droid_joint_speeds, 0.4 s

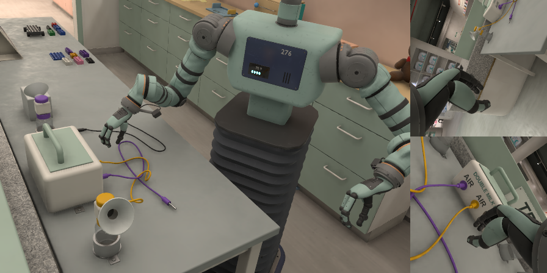R joints -5 24 8 131 37 -103 52, 371 -382 70, 5 -14 -99, 94 -32 9, 22, tips 13 22 105, 17 57 105, 4 57 105. L joints 3 54 7 121 86 -74 -8, 432 340 150, 33 8 -94, -67 72 -17, 26, tips 13 -20 104, 18 -58 105, 3 -59 105. Torso joints 315. Base. Camera 1175 250 708, -80 -32 -51, -43 90 11

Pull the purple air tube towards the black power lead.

[0.05, -0.15, 0.32, -0.12, 0.25, -0.17, 0.30, 0.73, 0.000, 0.000, 0.000, 0.000, 0.000, 0.000, 0.000, 0.000, 0.000, 0.00, 0.00, 0.00, 0.00, 0.00, 0.00, 0.00, 0.68, 0.000, 0.000, 0.000, 0.000, 0.000, 0.000, 0.000, 0.000, 0.000, 0.000, 0.000, 0.000, 0.000]
